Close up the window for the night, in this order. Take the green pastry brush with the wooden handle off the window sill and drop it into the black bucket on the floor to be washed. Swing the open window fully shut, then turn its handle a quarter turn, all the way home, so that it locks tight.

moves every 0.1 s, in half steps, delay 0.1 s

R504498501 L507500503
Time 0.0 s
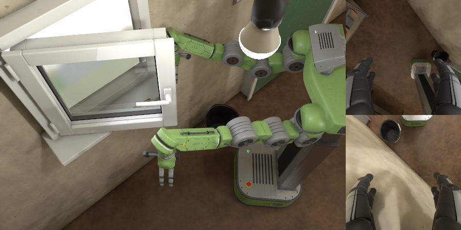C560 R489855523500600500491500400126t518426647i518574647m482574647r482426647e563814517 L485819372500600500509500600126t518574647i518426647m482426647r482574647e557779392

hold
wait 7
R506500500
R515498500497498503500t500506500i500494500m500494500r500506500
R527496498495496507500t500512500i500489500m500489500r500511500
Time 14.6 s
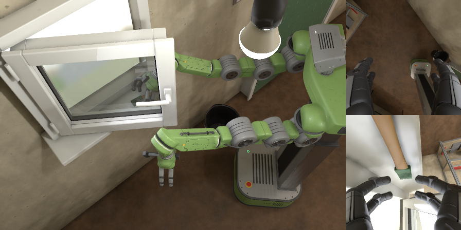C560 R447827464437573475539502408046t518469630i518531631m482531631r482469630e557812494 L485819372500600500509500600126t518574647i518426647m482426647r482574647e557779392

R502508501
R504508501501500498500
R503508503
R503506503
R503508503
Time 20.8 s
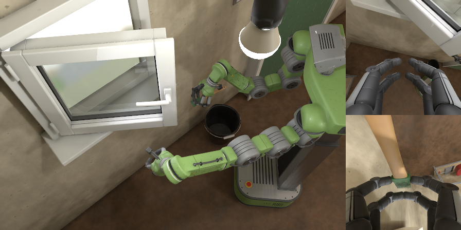C560 R519876485456588483533499406032t518472630i518520629m482506630r482494629e604872504 L472808375464580548567487573013t518517647i518487647m482487647r482513647e558790376

R519598544512500487500 L501490507510514517500i500499500m500499500r500501500
R516598545511500489500 L501490507510514517500
R516600545510502491500 L501492507510514519500
R516598545510502491500t500505499i500489494 L501492507510514519500
R518598546512502492500 L503492508510514519500
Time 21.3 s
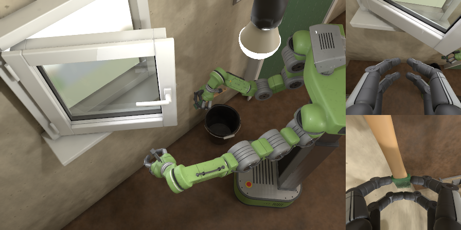C560 R524900495464593491532503405032t518472630i518520629m482506630r482494629e611881507 L471806376459570559577492563012t518514647i518486647m482486647r482514647e559794373

R518598546512500492500 L503490508510512519500
R519598549511500494500 L505492509510512519500
R517596548509500495500 L504492510510514519500
R519596549510502496500 L504494510510514519500
R520598547510502496500 L504492510510512519500
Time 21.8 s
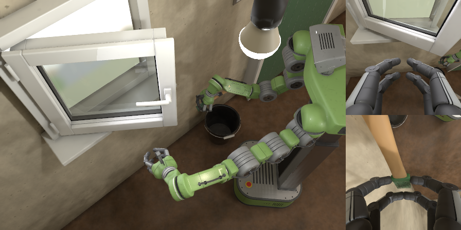C560 R529928508471596501533511406032t518472631i518520628m482506630r482494629e622890510 L471803378456556571585501552012t518514647i518486647m482486647r482514647e559801370

R522598548510500497500 L505492509509512521500
R522596548510500497500 L507492509509512521500
R524594548510502497500 L507492509510512519500
R524594548509502499500 L506492511510512519500
R526596549508500501500 L508492512511512522500
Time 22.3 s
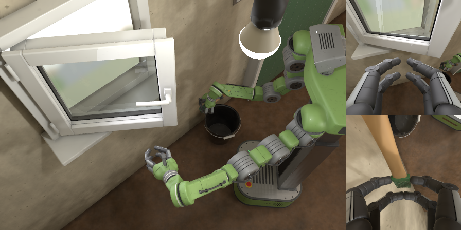C560 R534952520474596508532516407032t518472631i518520628m482506630r482494629e627894511 L471801380456543579589511544012t518514647i518486647m482486647r482514647e559806368

R526596549508500501500 L509494510511510522500
R527594550510500502500 L509494510510510519500
R528592548510502502500 L509492510509510521500
R530594549509502504500 L508494512509510521500
R532594549509500504500 L508494512511510522500
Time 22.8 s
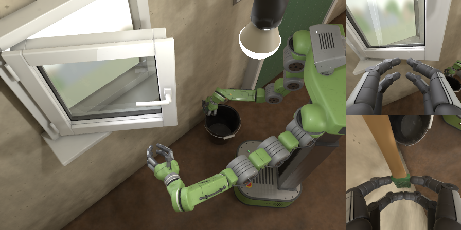C560 R541977532474595515532524408032t518472631i518520628m482506630r482494629e632898511 L473799382457527586589524537012t518514647i518486647m482486647r482514647e559813366

R534592548509500504500 L510494513511510522500
R536590549509500506500 L511494511511510522500
R540590551510500506500 L511492511509508521500
R543588549510500506500 L510494513510508519500
R545586550508500507500 L510494513510508519500
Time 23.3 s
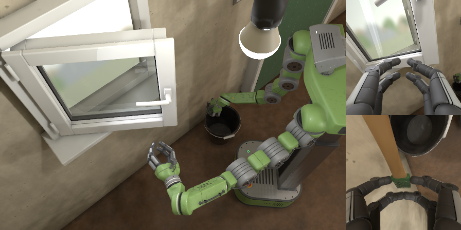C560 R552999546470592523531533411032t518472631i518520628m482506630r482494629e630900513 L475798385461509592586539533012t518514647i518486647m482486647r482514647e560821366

R545578548506500507500 L508494512510506517500
R541562538506500507500 L507496509507504514500
R531540525 L506498507504504510500
R516518513
R504502506502500501500
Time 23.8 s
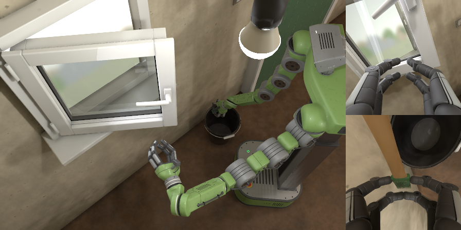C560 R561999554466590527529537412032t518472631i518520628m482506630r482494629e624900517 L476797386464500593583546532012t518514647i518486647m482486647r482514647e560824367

hold
hold
hold
hold
R497498501 L505496504
R496498500 L507496505
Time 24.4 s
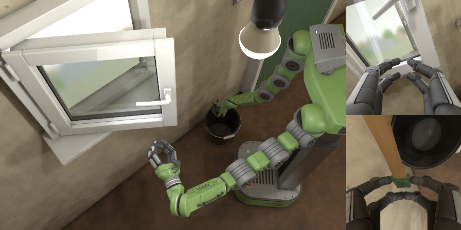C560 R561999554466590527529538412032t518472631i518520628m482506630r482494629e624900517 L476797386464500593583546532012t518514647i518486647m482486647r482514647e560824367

L507496505
hold
hold
hold
R502502501 L503500503
R502510501e495508502 L503510503e497510501
